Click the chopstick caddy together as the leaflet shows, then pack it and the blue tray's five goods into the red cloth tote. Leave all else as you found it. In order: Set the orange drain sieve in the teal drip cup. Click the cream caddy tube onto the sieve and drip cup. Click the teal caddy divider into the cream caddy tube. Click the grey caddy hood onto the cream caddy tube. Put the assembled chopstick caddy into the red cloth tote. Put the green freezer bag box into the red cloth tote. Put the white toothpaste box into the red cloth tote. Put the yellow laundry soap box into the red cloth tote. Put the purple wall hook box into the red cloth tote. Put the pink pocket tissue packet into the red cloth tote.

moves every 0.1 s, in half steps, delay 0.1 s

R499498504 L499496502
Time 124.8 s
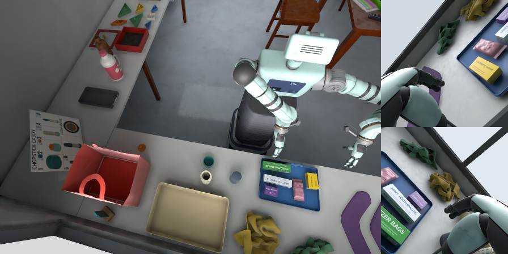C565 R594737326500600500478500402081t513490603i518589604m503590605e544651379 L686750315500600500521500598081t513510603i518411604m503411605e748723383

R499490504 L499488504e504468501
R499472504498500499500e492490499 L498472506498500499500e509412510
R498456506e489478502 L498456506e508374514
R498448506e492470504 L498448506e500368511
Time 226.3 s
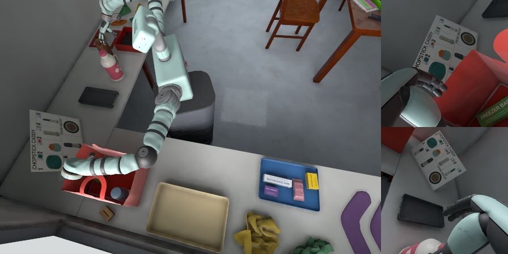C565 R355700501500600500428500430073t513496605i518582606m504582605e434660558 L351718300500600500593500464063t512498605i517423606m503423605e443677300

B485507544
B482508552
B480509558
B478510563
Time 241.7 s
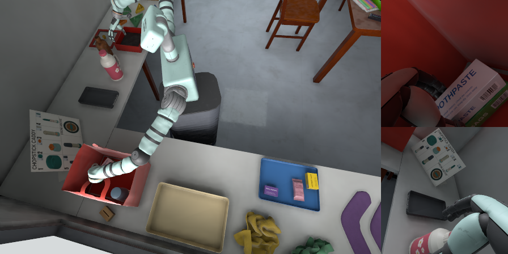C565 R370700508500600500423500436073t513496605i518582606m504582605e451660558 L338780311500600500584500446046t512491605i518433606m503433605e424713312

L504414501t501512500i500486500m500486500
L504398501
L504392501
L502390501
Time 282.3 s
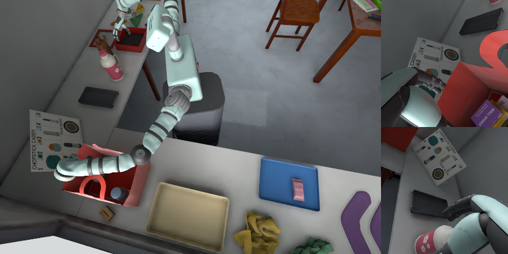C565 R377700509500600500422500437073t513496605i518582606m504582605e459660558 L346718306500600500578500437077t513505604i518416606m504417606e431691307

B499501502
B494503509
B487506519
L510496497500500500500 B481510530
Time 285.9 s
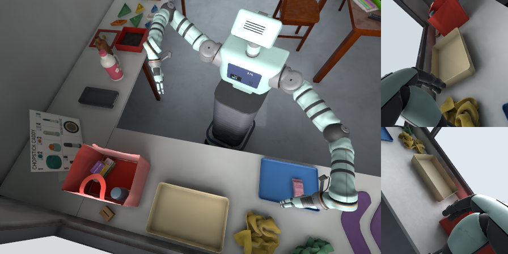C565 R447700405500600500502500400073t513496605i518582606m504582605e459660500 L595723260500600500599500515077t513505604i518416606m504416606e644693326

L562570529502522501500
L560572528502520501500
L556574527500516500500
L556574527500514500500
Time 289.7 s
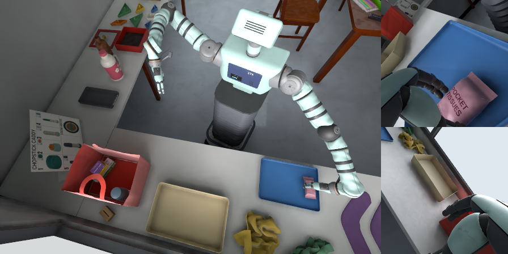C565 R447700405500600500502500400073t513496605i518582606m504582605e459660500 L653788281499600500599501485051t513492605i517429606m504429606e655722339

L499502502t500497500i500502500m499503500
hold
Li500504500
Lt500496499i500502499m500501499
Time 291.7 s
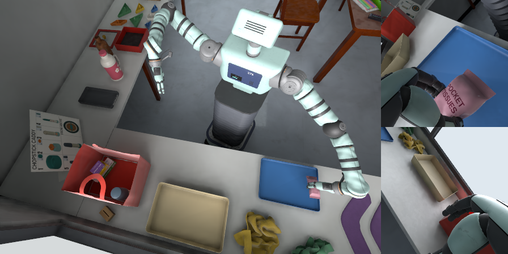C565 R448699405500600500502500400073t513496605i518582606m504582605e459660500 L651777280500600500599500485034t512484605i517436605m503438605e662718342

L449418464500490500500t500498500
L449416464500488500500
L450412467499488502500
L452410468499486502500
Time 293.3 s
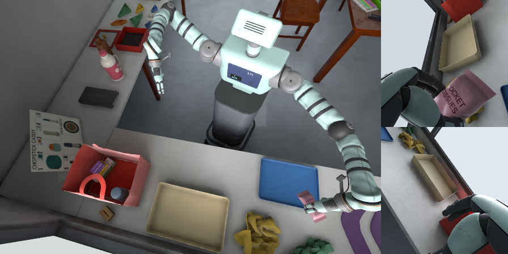C565 R447700405500600500502500400073t513496605i518582606m504582605e459660500 L611718255501600500594499533035t512485605i517436605m503438605e649692329

hold
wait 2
L501498503
hold
hold
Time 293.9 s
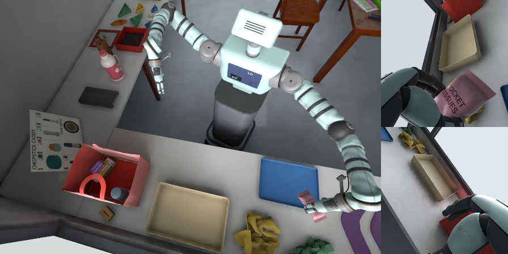C565 R447700405500600500502500400073t513496605i518582606m504582605e459660500 L612718255500600499594500533035t512485605i517436605m503438605e649693329

hold
B502499497
B505498490
B510496481
B515493472
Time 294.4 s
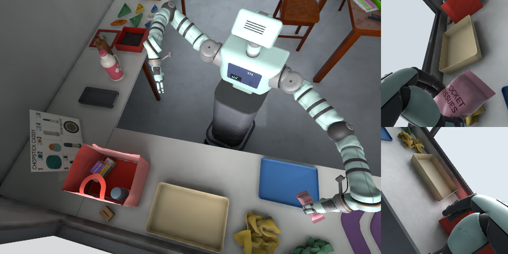C565 R447699407500600500501500400073t513496605i518582606m504582605e459660501 L609718254500600499595500532035t512485605i517436605m503438605e647693327

B519491464
B523489456
B526486448
B530484441
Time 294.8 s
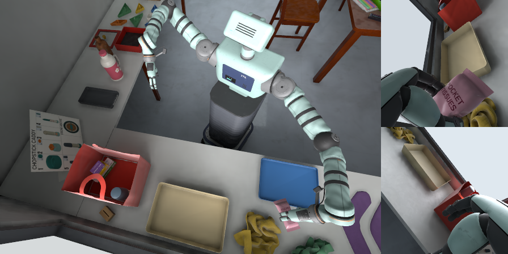C565 R436699415500600500490500400073t513496605i518582606m504582605e458660508 L580718246500600500598500521035t512485605i517436605m503438605e626693315

B533483436
B535482431
B537481427
B538480424
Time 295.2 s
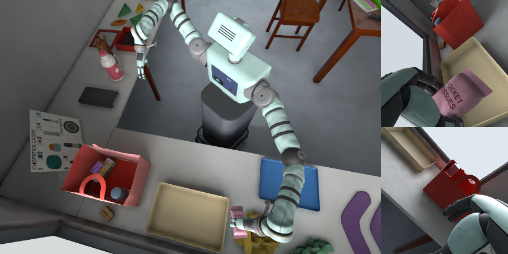C565 R419699434500600500471500404073t513496605i518582606m504582605e460660521 L528718240500600500600500502035t512485605i517436605m503438605e587693298

B539479422
B540479421
L502494507 B540479421
B539479423
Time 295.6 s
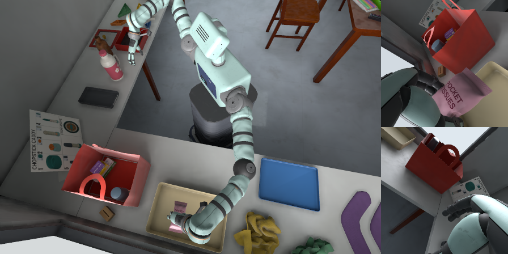C565 R405699461500600500449500414073t513496605i518582606m504582605e466660536 L464718247500600500597500477035t512485605i517436605m503438605e535693289

B538479425
B537481428
B534482432
B532483437
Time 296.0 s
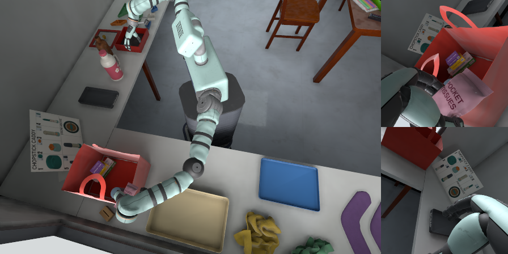C565 R397700491500600500430500429073t513496605i518582606m504582605e474660549 L404718268500600499589500455035t512485605i517436605m503438605e484693293

B529485443
B525488450
B522490458
B518491466
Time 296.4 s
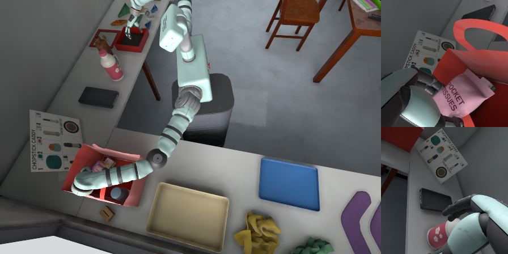C565 R397700514500600500418500442073t513496605i518582606m504582605e483660557 L363718294500600499580499440035t512485605i517436605m503438605e446693303

B513493474
B509496483
B504499492
hold
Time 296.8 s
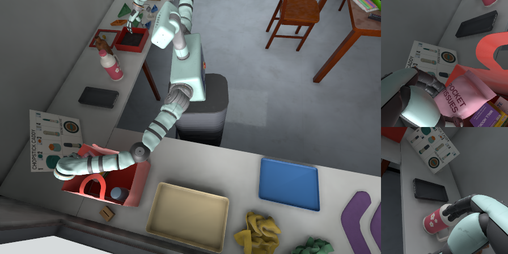C565 R398700525500600500414500449073t513496605i518582606m504582605e487660560 L346718309500600499575499433035t512485605i517436605m503438605e429693311

hold
hold
hold
hold
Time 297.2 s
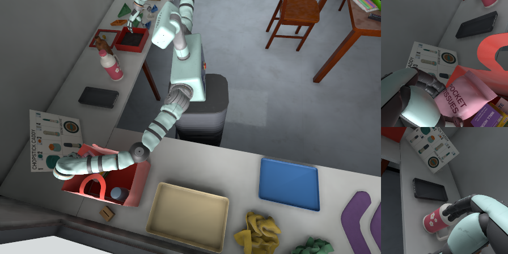C565 R399699524500600500414500450073t513496605i518582606m504582605e487660560 L346718308500600499574500433035t512485605i517436605m503438605e429693311

hold
hold
hold
hold
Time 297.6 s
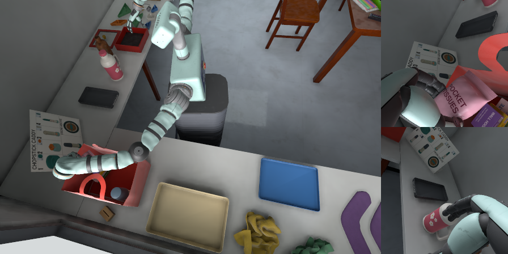C565 R398700525500600500414500450073t513496605i518582606m504582605e487660560 L345718309500600499574500433035t512485605i517436605m503438605e428693311

hold
hold
hold
hold
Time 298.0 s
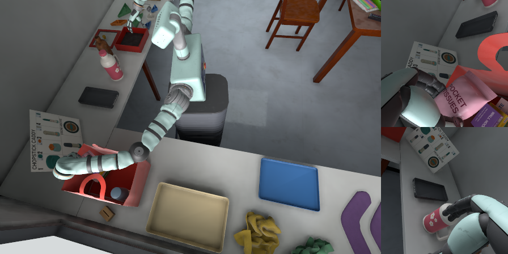C565 R398700525500600500414500450073t513496605i518582606m504582605e487660560 L345718309500600499574500433035t512485605i517436605m503438605e428693311

hold
L500496500
L485492501500492500500
L469496504500484500500
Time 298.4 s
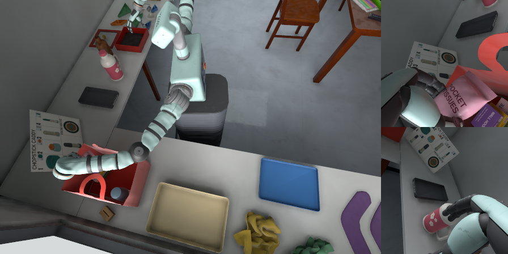C565 R398699525500600500414500450073t513496605i518582606m504582605e487660560 L345718309500600499574500433035t512485605i517436605m503438605e428693311

L473524509500482500500
L484556513500482500500
L494580511
L501594504501496503500
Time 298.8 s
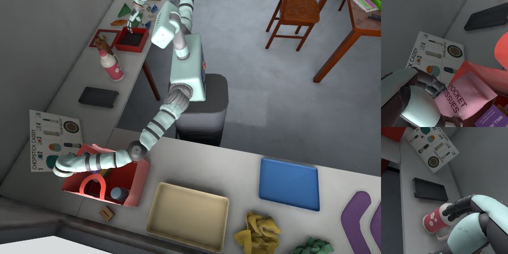C565 R398700525500600500414500450073t513496605i518582606m504582605e487660560 L339725310501600500582499443035t512485605i517436605m503438605e426695313

L501598503
L501598503
L501588503
L501574503
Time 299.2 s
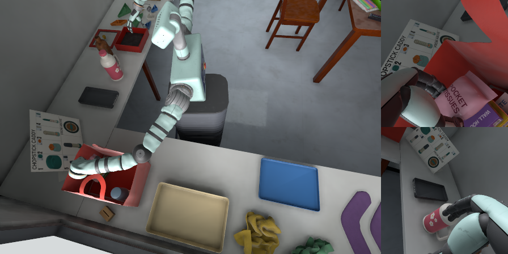C565 R398699525500600500414500450073t513496605i518582606m504582605e487660560 L339747311500600500583500445035t512485605i517436605m503438605e428707313

L502552501
L502534501
L502514501
hold
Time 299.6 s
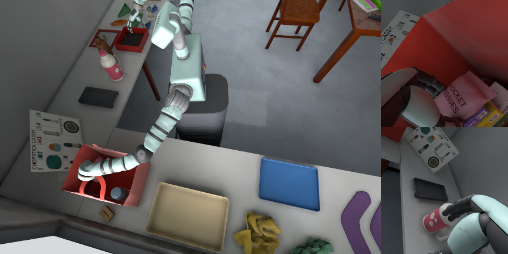C565 R398700525500600500414500450073t513496605i518582606m504582605e487660560 L339760311500600500583500445035t512485605i517436605m503438605e427713315

L502496501
R502498501
hold
Li500501500m500501500
L502498501t500501500i500497501m500497501
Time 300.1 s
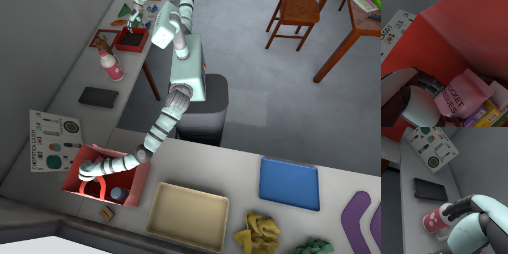C565 R398700525500600500414500450073t513496605i518582606m504582605e487660560 L339761311500600500583500445035t512485605i517436605m503438605e427713316

Lt500508500i500492501m500491501
Lt500513500i500488500m500487500
Lt501512499i500490499m500488499
Lm500493499
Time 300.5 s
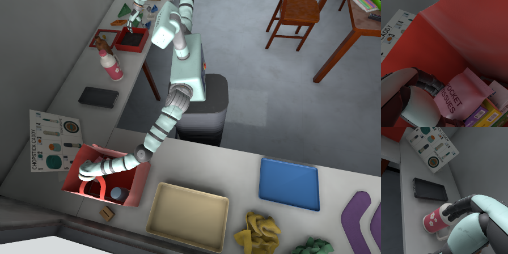C565 R398700525500600500414500450073t513496605i518582606m504582605e487660560 L339761311500600500583500445049t512491605i517429606m503430606e427713316

hold
Lt500501500
hold
hold
L504494501
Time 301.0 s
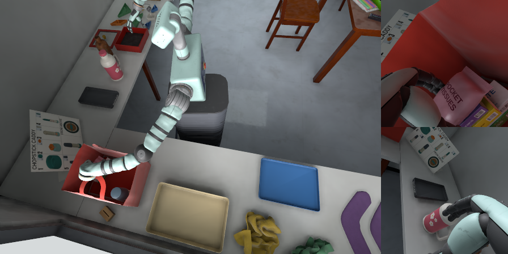C565 R398700525500600500414500450073t513496605i518582606m504582605e487660560 L339761311500600500583501445063t513498604i517423605m503423605e427713316

L504474501
L503450499
L502426501
L502408501
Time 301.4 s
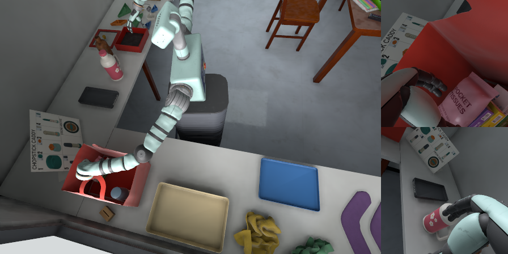C565 R398700525500600500414500450073t513496605i518582606m504582605e487660560 L339754311499600500583501445063t513498604i517423605m503423605e427711315

L502402501
L502402501e493450495
L501402498500498500500
L500404494
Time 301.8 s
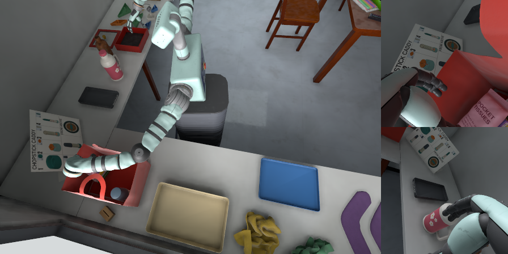C565 R398700525500600500414500450073t513496605i518582606m504582605e487660560 L339733311499600500584500445063t513498604i517423605m503423605e427701312

L500404494500496500500
L502410494501494498500
L500430494501494498500
L498454495498494499500
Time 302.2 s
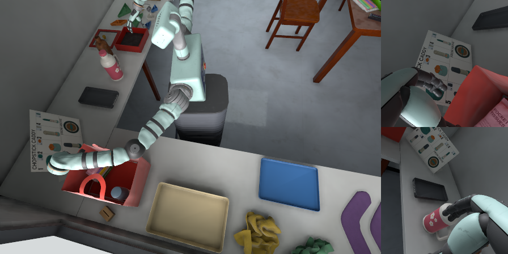C565 R398700525500600500414500450073t513496605i518582606m504582605e487660560 L338713309500600500585500448063t513498604i517423605m503423605e424691314

L499478497
L500492500500498500500
L502496501
hold
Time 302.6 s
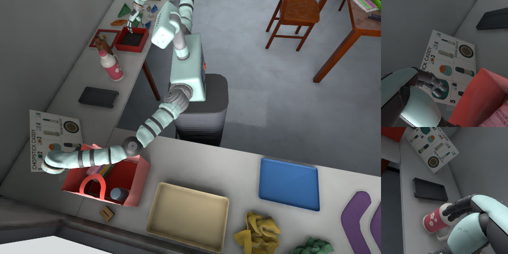C565 R398700525500600500414500450073t513496605i518582606m504582605e487660560 L337709309501600500587499450063t513498604i517423605m503423605e422688316

hold
hold
hold
hold
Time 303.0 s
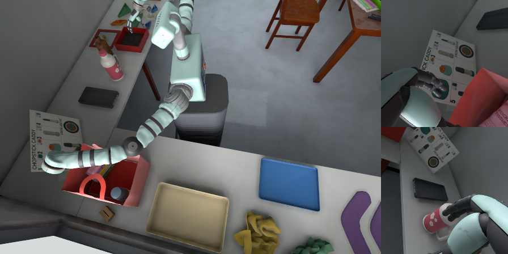C565 R398700525500600500414500450073t513496605i518582606m504582605e487660560 L338709309501600500587499450063t513498604i517423605m503423605e422688315

hold
hold
hold
hold
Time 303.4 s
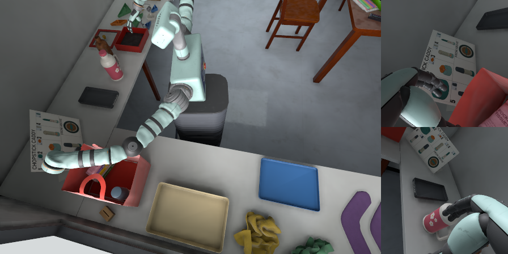C565 R398700525500600500414500450073t513496605i518582606m504582605e487660560 L338709309501600500587499450063t513498604i517423605m503423605e422688316

hold
hold
hold
hold
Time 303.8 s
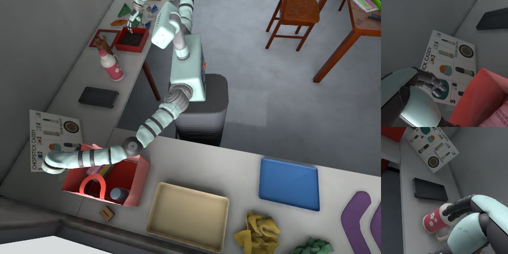C565 R398700525500600500414500450073t513496605i518582606m504582605e487660560 L338709309501600500587499450063t513498604i517423605m503423605e422688316

hold
hold
hold
hold
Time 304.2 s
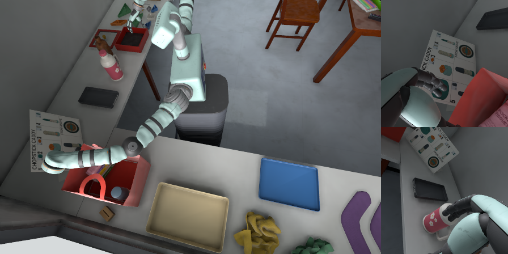C565 R398700525500600500414500450073t513496605i518582606m504582605e487660560 L338709309501600500587499450063t513498604i517423605m503423605e422688316

done
